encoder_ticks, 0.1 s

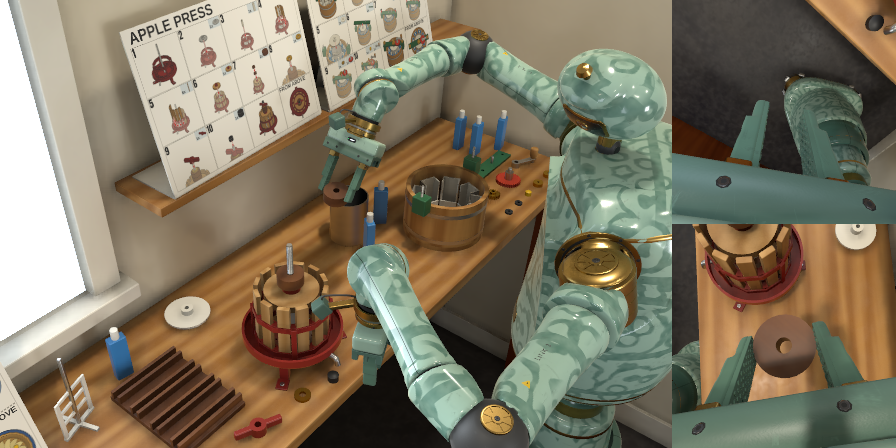R joints 114 35 -101 98 -93 65 -31, 536 -58 265, 25 47 -84, 95 -29 12, 50. L joints 81 71 -69 127 -132 122 13, 374 311 181, 1 0 -100, 0 -100 0, 28. Torso joints 350. Base. Camera 225 1094 1057, 21 -78 -59, -96 -26 1
3342,2444,904,3164,986,2785,1697,50,2973,2854,1266,3494,543,3438,2198,28,350,0,0,2048

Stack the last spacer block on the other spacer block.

3322,2342,944,3066,1033,2798,1660,40,2972,2855,1267,3494,544,3436,2198,28,350,0,0,2048
